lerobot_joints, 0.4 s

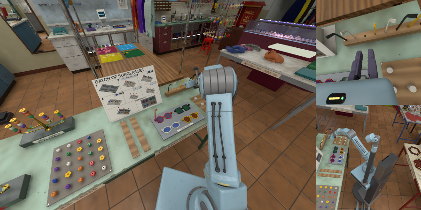R joints -22 42 -29 87 75 53 65, 738 151 146, 56 54 -63, 69 -72 0, 14. Torso joints 450. Base. Head 15 46. Camera 18 206 613, 67 18 -72, 26 -97 0
{"j1.pos": -22.2, "j2.pos": 42.3, "j3.pos": -28.6, "j4.pos": 86.6, "j5.pos": 74.7, "j6.pos": 52.8, "j7.pos": 65.1, "grip.pos": 19, "t1.pos": 450.4, "forward.pos": 0.0, "left.pos": 0.0, "turn_left.pos": 0.0, "pan.pos": 14.8, "tilt.pos": 45.9}

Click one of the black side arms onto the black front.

{"j1.pos": -9.7, "j2.pos": 56.7, "j3.pos": -24.3, "j4.pos": 63.0, "j5.pos": 79.5, "j6.pos": 59.9, "j7.pos": 62.5, "grip.pos": 19, "t1.pos": 450.4, "forward.pos": 0.0, "left.pos": 0.0, "turn_left.pos": 0.0, "pan.pos": 14.6, "tilt.pos": 46.0}
